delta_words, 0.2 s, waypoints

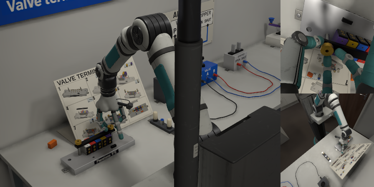R -152 843 1386, -1 100 0, -99 -1 -13, 31, tips 0 -24 146, 111 -36 131, 14 19 147, -13 19 147, -112 -36 130. Base. Camera 935, -2 45 89, 100 3 0

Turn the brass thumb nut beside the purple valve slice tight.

R right 0 ccw 22 close 1t500501500i502499498m499498500r501498500l501500500 B500500500
